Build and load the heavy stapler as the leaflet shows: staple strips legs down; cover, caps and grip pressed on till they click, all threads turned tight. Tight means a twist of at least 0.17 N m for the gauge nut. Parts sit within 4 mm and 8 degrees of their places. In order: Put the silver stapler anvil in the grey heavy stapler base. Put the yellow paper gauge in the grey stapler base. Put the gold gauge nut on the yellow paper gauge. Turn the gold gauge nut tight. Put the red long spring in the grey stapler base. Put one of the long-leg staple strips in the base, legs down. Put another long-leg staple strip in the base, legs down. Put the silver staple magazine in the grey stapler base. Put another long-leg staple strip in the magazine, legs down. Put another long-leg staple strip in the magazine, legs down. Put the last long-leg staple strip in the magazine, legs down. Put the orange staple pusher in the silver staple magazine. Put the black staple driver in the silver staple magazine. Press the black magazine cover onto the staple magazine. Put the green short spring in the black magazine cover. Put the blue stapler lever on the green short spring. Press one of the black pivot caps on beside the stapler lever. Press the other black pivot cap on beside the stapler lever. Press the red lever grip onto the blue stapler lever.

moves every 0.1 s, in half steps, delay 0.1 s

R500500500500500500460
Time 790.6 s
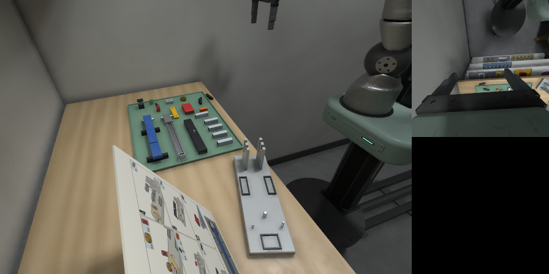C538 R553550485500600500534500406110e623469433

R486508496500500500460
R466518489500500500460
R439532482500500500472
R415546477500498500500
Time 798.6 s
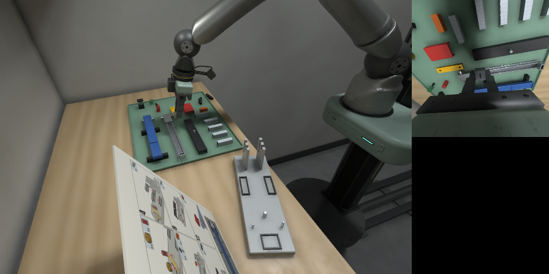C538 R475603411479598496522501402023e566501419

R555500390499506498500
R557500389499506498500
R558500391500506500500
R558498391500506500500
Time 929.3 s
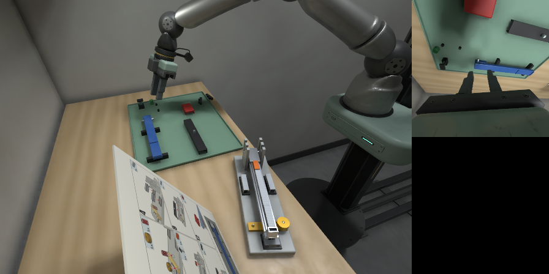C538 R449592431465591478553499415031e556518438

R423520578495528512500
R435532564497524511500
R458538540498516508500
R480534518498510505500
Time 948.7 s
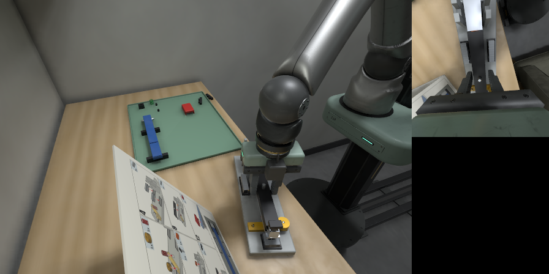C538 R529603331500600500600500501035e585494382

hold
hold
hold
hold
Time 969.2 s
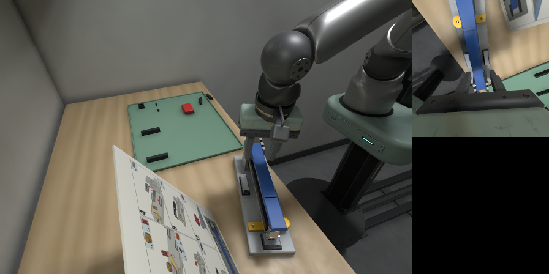C538 R526586349497600507401496509058e608492365

R475488606476522502500e485460566
R476488608474522503500e485464566
R478490607475524505500
R476490608478524506500
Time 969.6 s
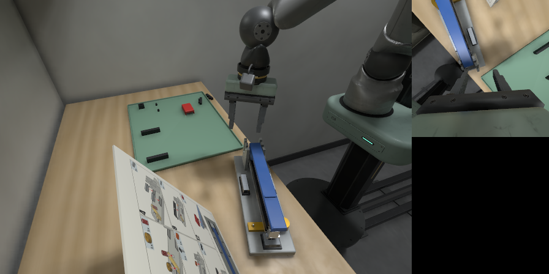C538 R522584369495599491403497525058e606485376

R476488608478522506500
R475488611477522508500
R477488610478524510500
R476488608478524510500
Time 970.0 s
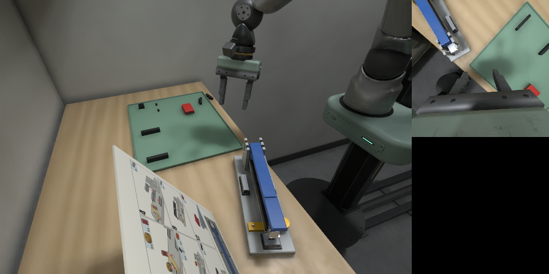C538 R517582394486596476409498542058e602480392

R476490608478524510500
R475490611477524513500
R475488611478524515500e471504546
R475488611480524514500
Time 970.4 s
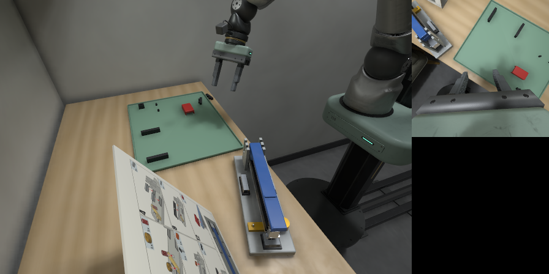C538 R511579421470587462420499561058e595479407

R475490611481524515500
R475490613480524518500
R475488613480524518500
R475488611483524519500
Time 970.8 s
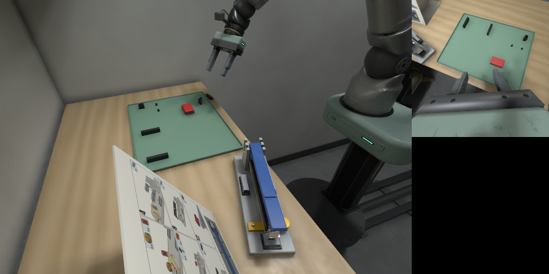C538 R506577443454578457431499573058e590481415

R478490602485522518500
R479492588488520516500e470522540
R484494564493514511500e478518526
R491496542495510507500
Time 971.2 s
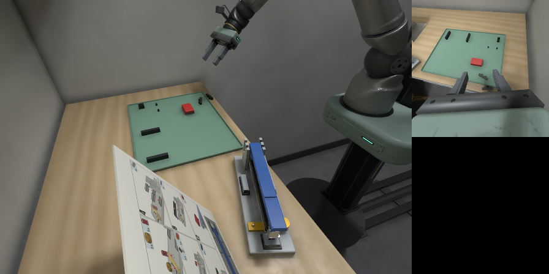C538 R501575465438566458444500583058e581486428

R497498520
R498500505499502503500
hold
hold
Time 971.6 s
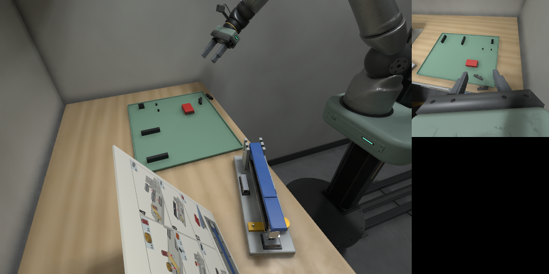C538 R500574468435564459446500584058e581487429

hold
R502506499e499508498
R500520500e499520498
R499534498e500534500
R500544500e498542501
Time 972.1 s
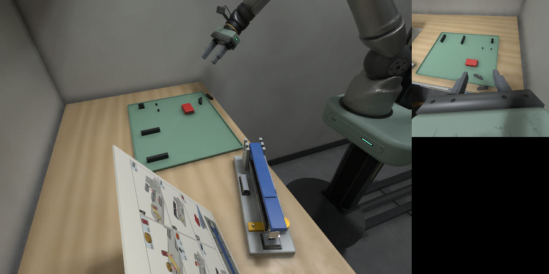C538 R500577468435564459446500584058e581491429

R500552500e495546503
R500548500e497544502
R500544500e498542501
R500536500e502540499
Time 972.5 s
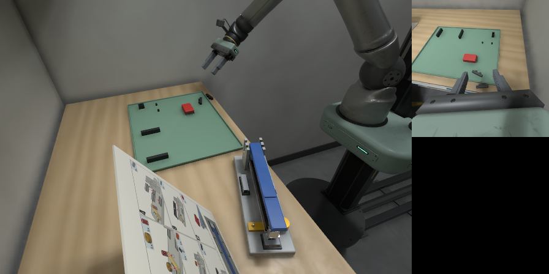C538 R500587468435564459446500584058e580498430

R500540500e500540500
R500540500e500540500
R500540500e501540502
R500538500e503540501
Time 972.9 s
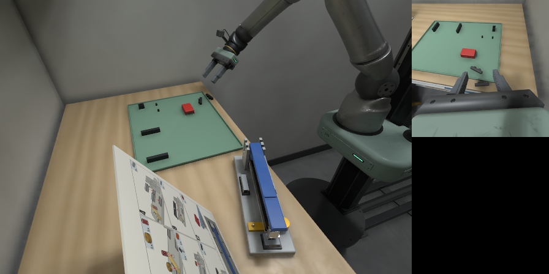C538 R500596468435564459446500584058e580507429

R500538500e500540500
R500540500e500540500
R500536500e502540499
R500526500e506536499
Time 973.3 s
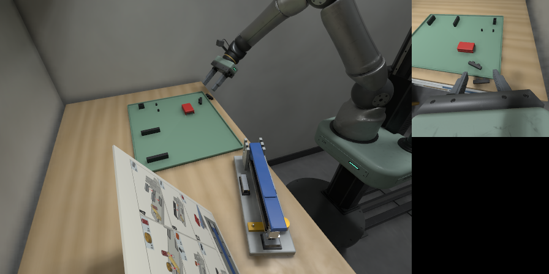C538 R500605468435564459446500584058e580516430

R500514500e504520500
hold
hold
hold
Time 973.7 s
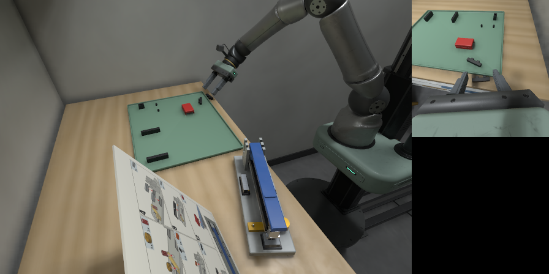C538 R500608468435564459446500584058e581521429

hold
R502516499
R502528499499502498500
R500528500
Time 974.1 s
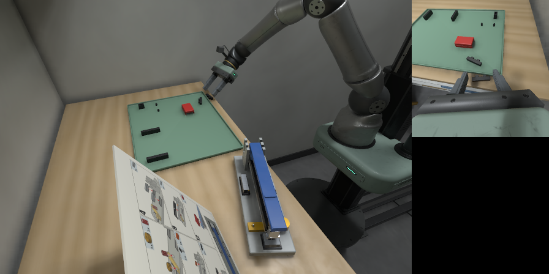C538 R501611467435564459447500585058e580521430

R500520500
R502512499
R502506499
hold
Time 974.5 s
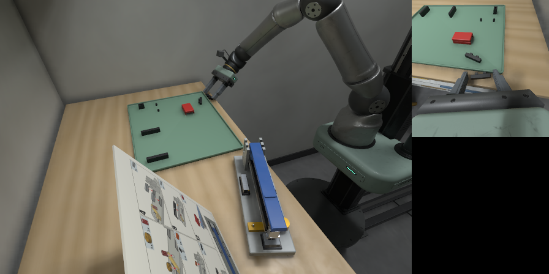C538 R501614468435564460447500585058e579523430

hold
R499504498500500500481
hold
hold
hold
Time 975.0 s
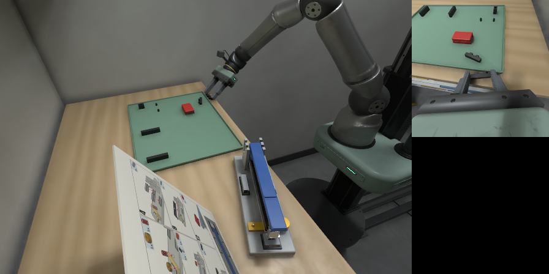C538 R501614468435564460447500585047e579523430

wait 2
R499490498
R499476498501496497500
R499452498507482492500
R500434496512468484500
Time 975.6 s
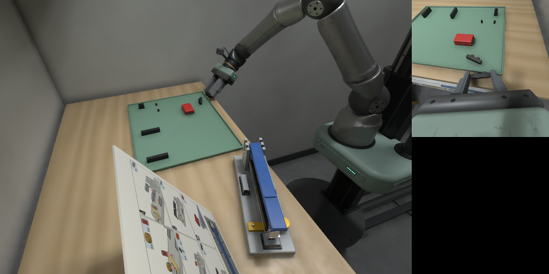C538 R501611467437566458445500583047e580522430

R502418487518454478500
R508412477524446477500e498500485
R516422456528444480500e502496471
R522440434529442481500
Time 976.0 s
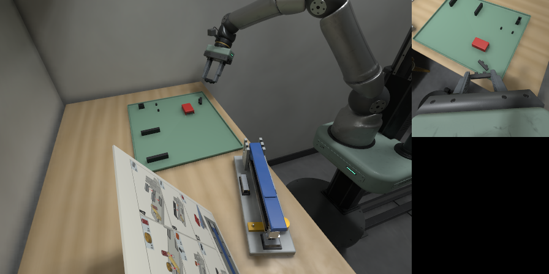C538 R502592464465581452419499559047e581521428

R527468418531442485500
R529490410533442488500
R531500404535442492500
R532500406534442495500
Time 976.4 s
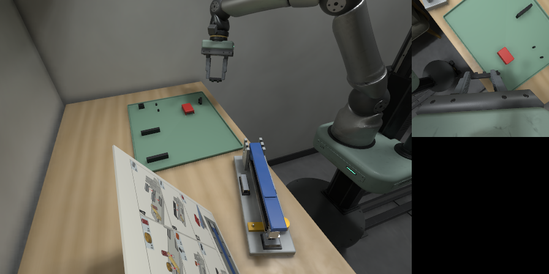C538 R508586445493593465402499518047e585518418

R533500405534444499500
R532500406534444504500
R531500404534442508500
R532500406534442511500
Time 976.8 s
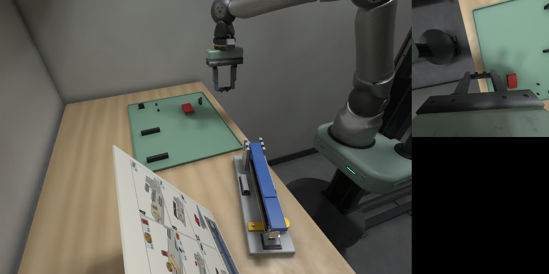C538 R515586424502599490403500474047e597512406

R532500406531444514500
R532500406529444518500
R532500406526444522500
R532498406525444523500
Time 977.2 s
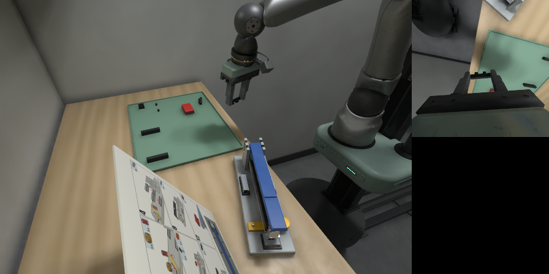C538 R522587403489599512424500435047e614506403

R532500406522442527500
R532500406519442529500
R532500406515444531500
R530502407512444533500
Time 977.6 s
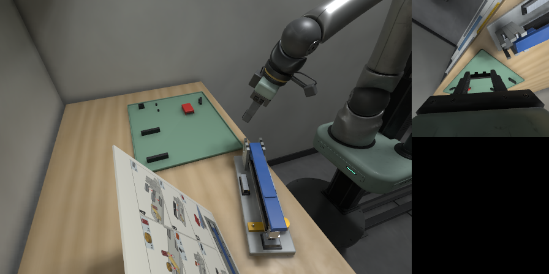C538 R529586382462591517459500409047e626503410

R528504415506448531500
R525508426504454528500
R519514448502468520500
R511516471501482511500
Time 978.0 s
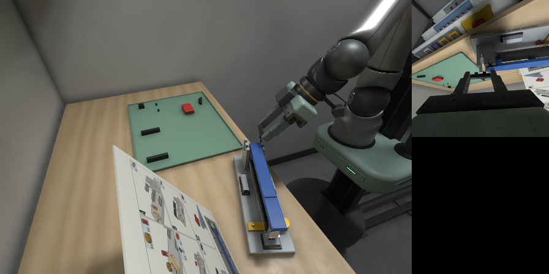C538 R535588364439579503495500400047e631502416

R505510488500492504500
hold
hold
R498500501
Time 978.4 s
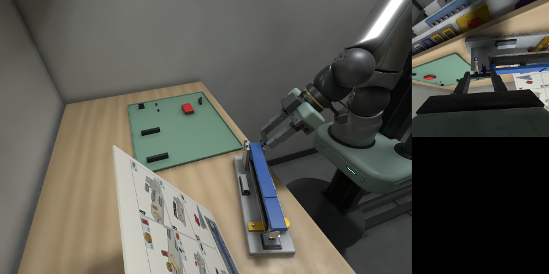C538 R536590362436577500501500400047e632502416

hold
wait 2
R497504499
R497508499
R499510498
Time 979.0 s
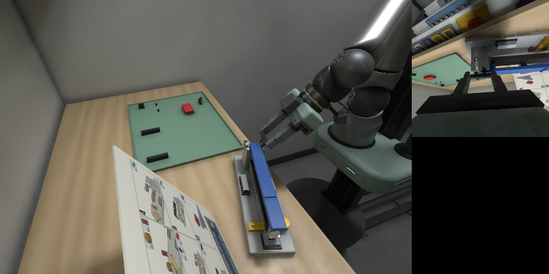C538 R535590362436577500501500400047e632502416

R500510500
R500510500
R500510500
R500510500
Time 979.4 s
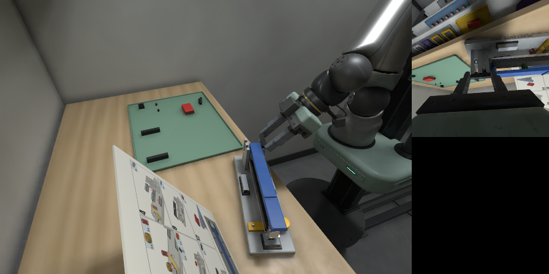C538 R535592362436577500501500400047e631502414

R500510500
R500514500499500498500
R500518500
R500520500
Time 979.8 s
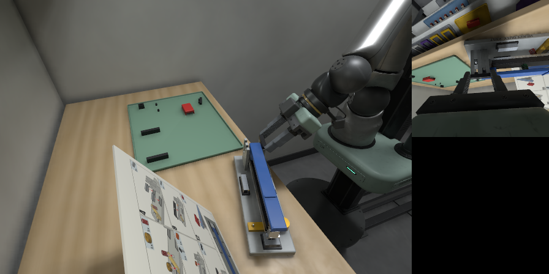C538 R535593362435576499500499400047e631502414

R500524500
hold
hold
hold
R500512500
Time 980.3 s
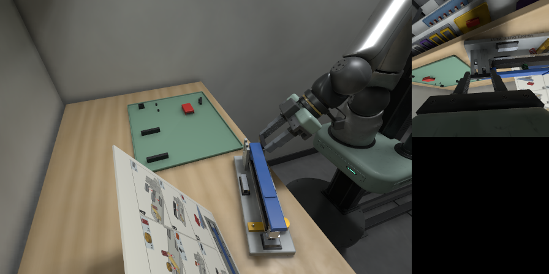C538 R535593362434575499500499400047e631502414

R501502502
R500498500
R500496500
R500494500
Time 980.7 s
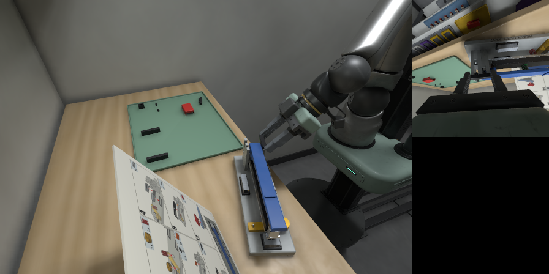C538 R535593362436577499500499400047e631502414

hold
hold
R500498500
R500500500501500502510
R500500500501500502508
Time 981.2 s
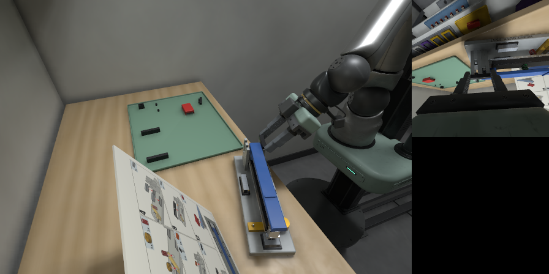C538 R535593362436577499500499400047e631502414

hold
hold
hold
hold
R500486500
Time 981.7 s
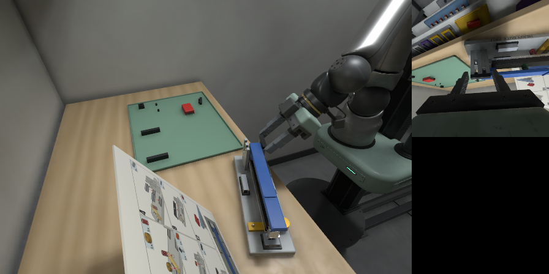C538 R535593362436577499500500400055e631502414

R498468505501502497500
R488460528499502487500
R475466553500500475511
R464478578500500468500
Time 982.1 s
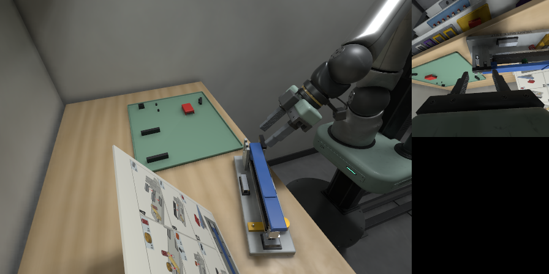C538 R534587364439579500500500400055e632502417

R458492593502500462500
R453500600501498461500
R453500600500498459500e450512436
R453500600500500459500e431522427
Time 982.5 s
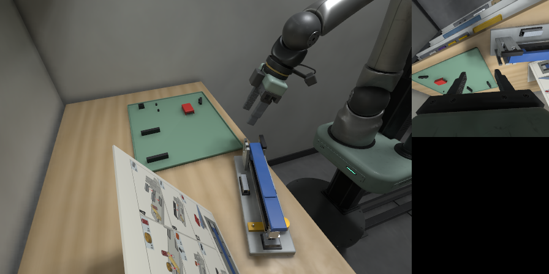C538 R525585384463593500500500400066e628502414

R456500596501500461500e410532434
R454502602501500465500e397538453
R453502600499498470500
R454502602500498488500
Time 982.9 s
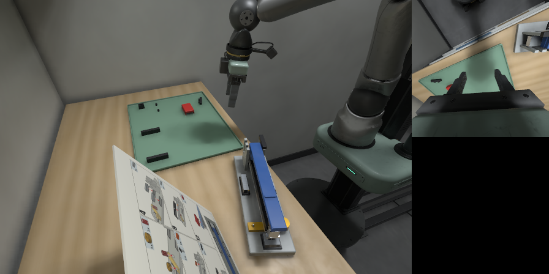C538 R515584406492600500499500400066e609508401

R454502605501500506500
R453500607500500525500
R450502607500500537500
R453502607500500541500
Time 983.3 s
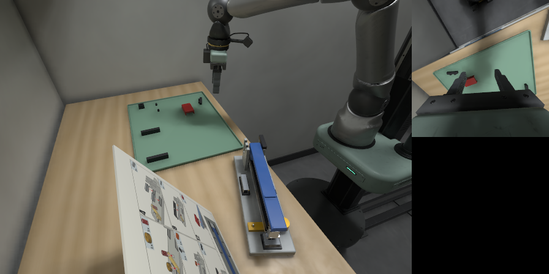C538 R505585429490599499500500400066e597513404

R453512603500500541500
R460542587500502541500
R469572566499502539500e493500529
R481584539502500536500
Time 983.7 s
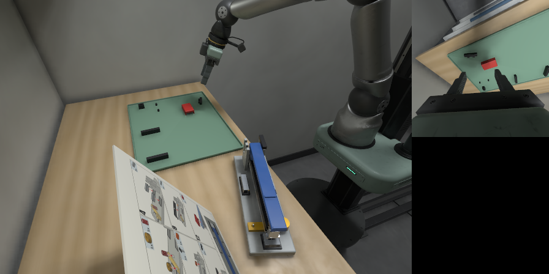C538 R494591453458591499500499400066e596512415

R493580520502500531500
R499560507500502521500
R501542502501502511500
R502522496
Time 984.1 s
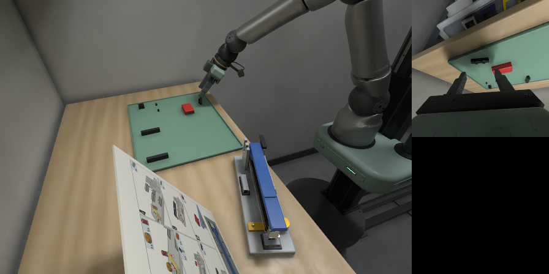C538 R492605458442581500500499400066e595512420

hold
hold
hold
hold
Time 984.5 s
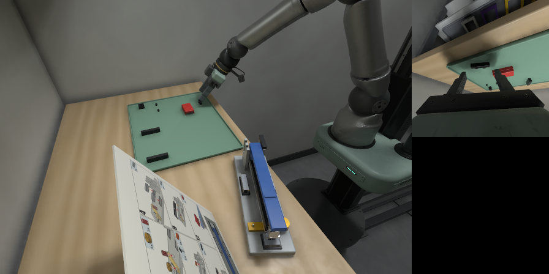C538 R492608458440580501499500400066e595512421

R499514498498500501500
R497528499
R498528501
R500520500
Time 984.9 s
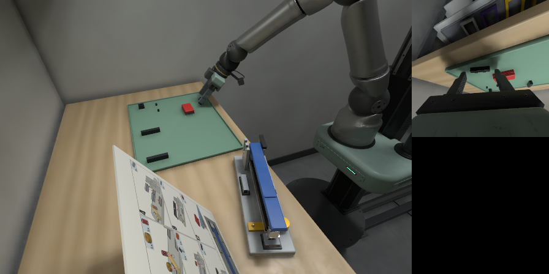C538 R492612457440580500499499400066e593513422

hold
hold
hold
R500500500501502502473
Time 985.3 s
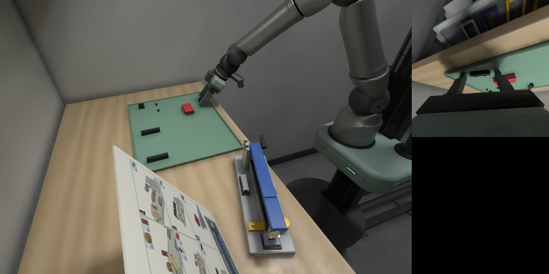C538 R492614457440580500499499400066e592513423

hold
R500500500500500500500
hold
hold
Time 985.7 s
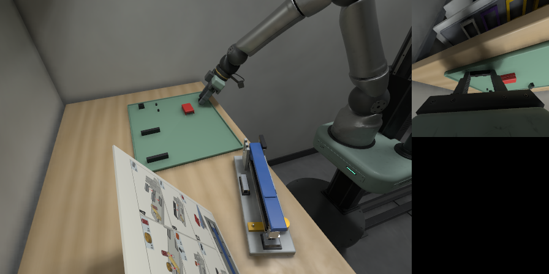C538 R492614457440580500499500400047e592513423

R500500500500500500492
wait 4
R500484500
R500470500501498497500
R499474498501484486500
R497486499502470471500
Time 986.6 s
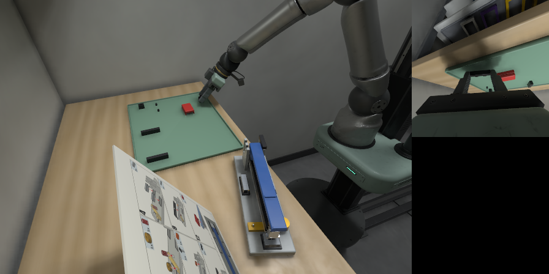C538 R492610457441581499501500400047e593513422

R497494502505462460500
R497496502509456456500
R497498502514454455500e433548492
R497498502516454456500
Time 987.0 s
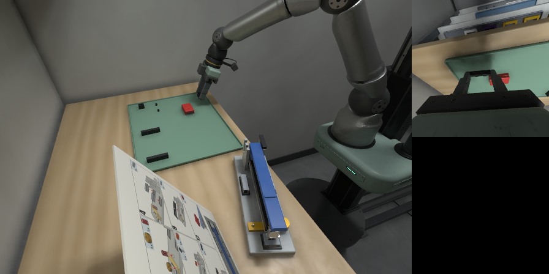C538 R492608457465593490527500404047e584518421

R493500499520454459500
R494502501524454461500
R494502501529454463500
R494502501531454466500
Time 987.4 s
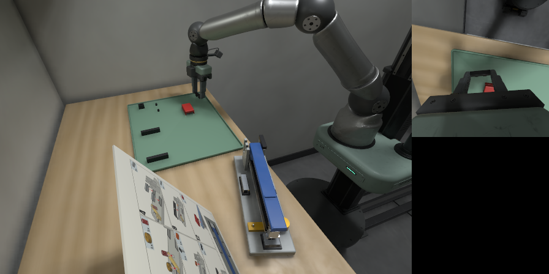C538 R490608458499600499559500419047e570530419

R493504499535454469500
R494504501537454472500
R494504501539452476500
R495502503541454479500
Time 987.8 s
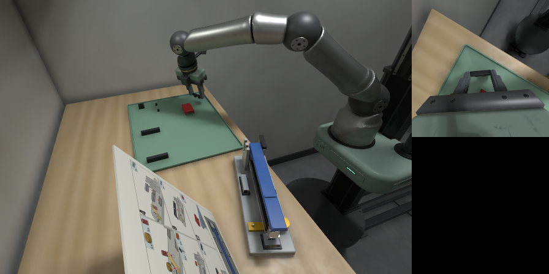C538 R489608458519594529584500445047e563540412

R496504500544454484500e509512423
R496504500546454488500
R496504500543458491500
R497506502536462495500
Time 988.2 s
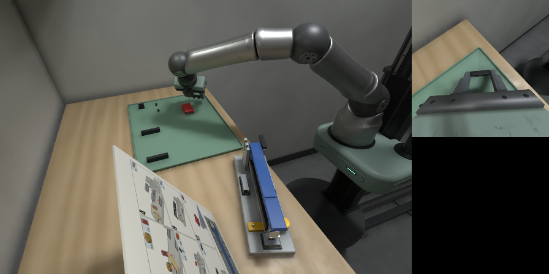C538 R488609459514576563598500478047e564542397

R497508499526474497500
R499508498516486500500
R498506501507494501500
hold
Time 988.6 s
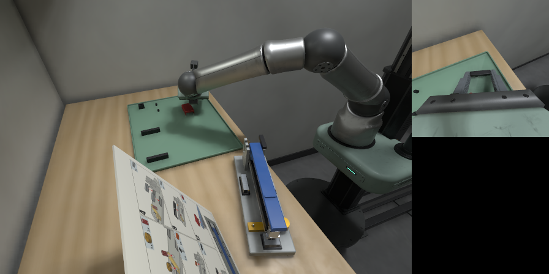C538 R487611459501561579600500499047e568544386

hold
hold
R500506500
R501510502
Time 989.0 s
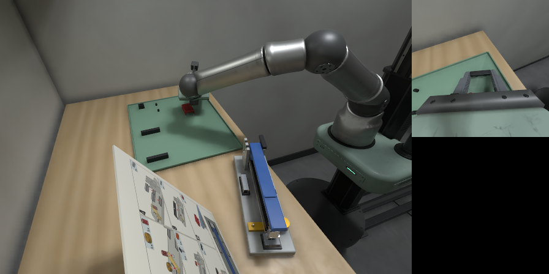C538 R487611459500560580600500500047e568544386

R503512501
R503510501
R500506500
hold
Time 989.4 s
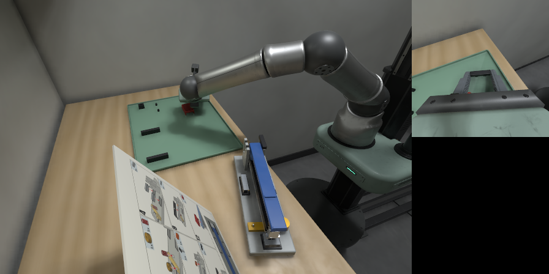C538 R487613459500560580600500500047e567544386

hold
R500502500500500500511
hold
hold
hold
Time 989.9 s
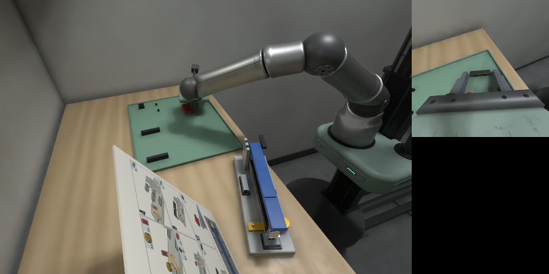C538 R487613459500560580600500500058e567545386

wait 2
R500482500
R500468500498502501500
R500472500489516501500
R500486500480534502471
